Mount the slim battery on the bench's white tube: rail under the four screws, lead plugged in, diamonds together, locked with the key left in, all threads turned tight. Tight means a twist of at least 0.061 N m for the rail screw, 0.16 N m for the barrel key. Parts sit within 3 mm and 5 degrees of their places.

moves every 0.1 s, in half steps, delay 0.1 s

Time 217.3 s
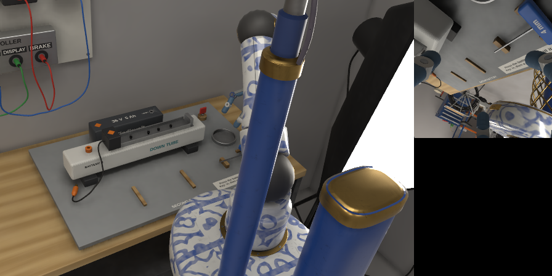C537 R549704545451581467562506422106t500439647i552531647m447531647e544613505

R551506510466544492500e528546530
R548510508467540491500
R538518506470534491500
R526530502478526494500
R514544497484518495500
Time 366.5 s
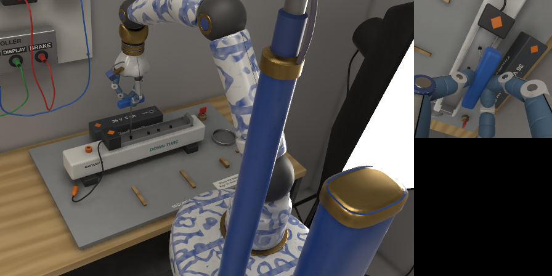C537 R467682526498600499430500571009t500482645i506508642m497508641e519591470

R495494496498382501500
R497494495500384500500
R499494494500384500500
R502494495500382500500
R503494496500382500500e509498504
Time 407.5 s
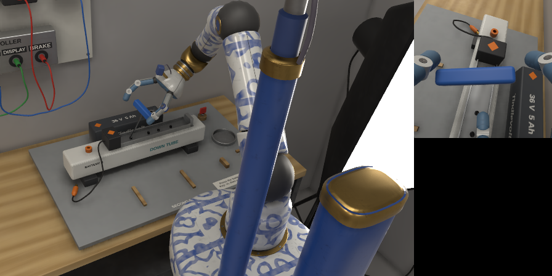C537 R476693527437562453456521587105t500439647i552530647m448530646e529604494

hold
Rt500503500i499499500m503498501
Rt500509500i494496500m508495501
Rt500512500i491494500m511494500
Ri491494500
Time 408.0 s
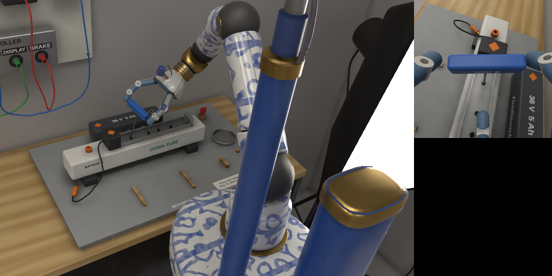C537 R476693527437562453456521587099t500442647i551529647m451528647e529604494

Rt500494500i501500500m504498500
Rt500497500i497497500m502499500
Rt500504500i490494499m508495499
Rt500514499i481489497m517490497
Rt500515499i482489497m516491497
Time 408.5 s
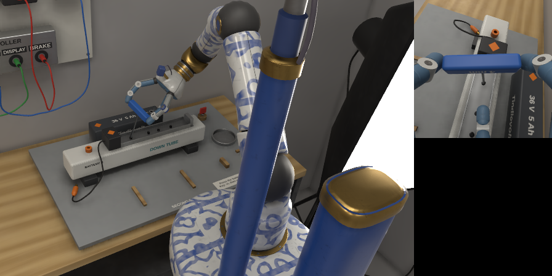C537 R476693527437562453456521587083t500445647i544526647m463521646e529604494

Rt500517498i481486497m514492497
Ri482484496
R500502500500500500500i482483496m504498499
Ri483482496
hold
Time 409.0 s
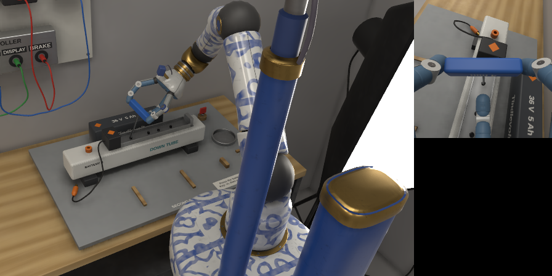C537 R476692527437561453455521587068t500448647i541528646m479512643e529604494

hold
R500498500
R500492500i484481496
R500480500
R502468499i485479496
R505464502496504497500
R511466503489510492500
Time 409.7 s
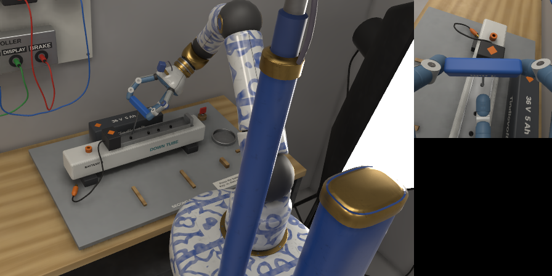C537 R476688527437562453456521587068t500448647i541529646m479512643e530601491

R523478504482518487500
R532492505476524481500
R538500506471528477500i486478496
R542504509468532474500
R543506508468534474500
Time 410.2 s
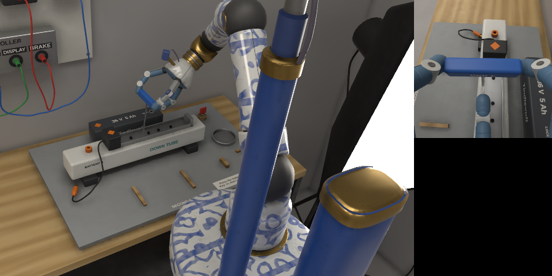C537 R483684528437562453476542588068t500448647i541528646m479512643e532600490

R541508507469532474500
R541508507469532474500
R541508507468532474500t500516498i487478496
R542506506468532474500
R541506507469532474500
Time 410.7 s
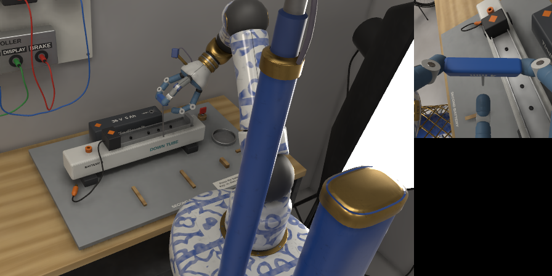C537 R496686530438563453520570568068t500448646i541528646m479512643e534601492

R542506509470534475500
R542506509470534475500e498508508
R542506506469534474500
R541508507469534474500
R541506507469532476500i487478496
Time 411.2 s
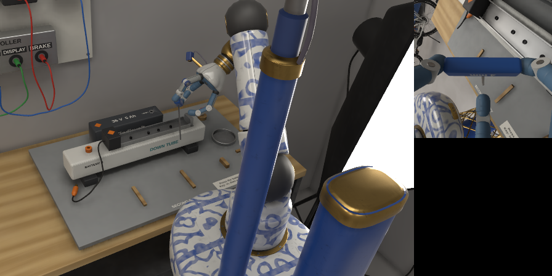C537 R507688533439565455556576533068t500448646i542527646m479512643e534603494

R541506507470532475500
R542508506470534475500
R542508506470534475500
R542506509470534475500
R541506507470534475500
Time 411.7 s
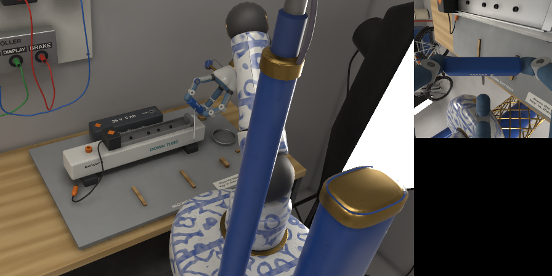C537 R518690535440566455575565495068t500447646i542527646m479512643e535605497

R541506507469534474500
R542506506470536475500
R542508506470536475500
R541506507470534475500
R541506507470534475500
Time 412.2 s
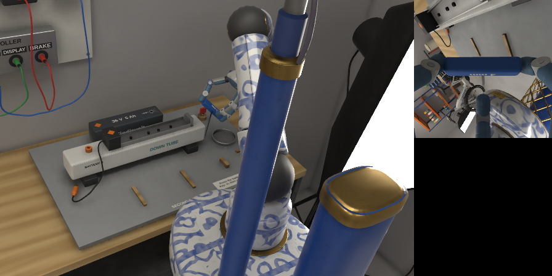C537 R529692537440567456579539452068t500447646i542527646m479512643e537609501

R541508507470536475500e501522518
R541508507470536475500
R542506509470534475500e515516515
R542506509471534477500e527510512
R542506506471536477500e525512512
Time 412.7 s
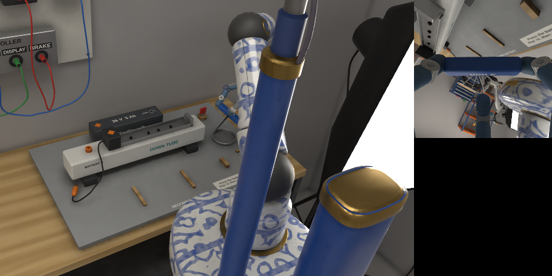C537 R542694539442569456560499420068t500447646i542527646m479512643e540615506

R541508507470536475500e526512511
R541508507471536477500e526512511
R538512506474534478500e518516513
R532522505478530480500
R523540504485520485500
